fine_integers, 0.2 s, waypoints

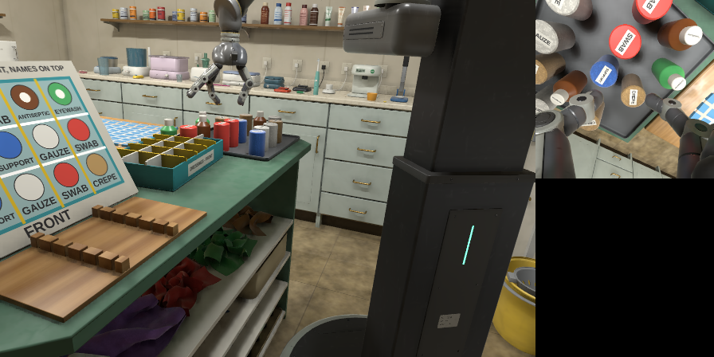R 559 389 949, 0 0 -100, -1 100 0, 55, tips 0 -41 176, 30 124 157, 0 38 178, -30 125 157. Base. Camera -705 506 1109, 93 -19 -33, -19 -98 5
55899,38934,94890,132,-31410,-36,5544,0,-4080,17616,3034,12445,15690,0,3793,17765,-3034,12462,15686,0,0,0

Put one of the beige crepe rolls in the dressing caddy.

60083,35915,94871,-1101,-31391,-33,5499,0,-4071,17626,3034,12416,15736,0,3817,17765,-3034,12473,15677,-1,0,1
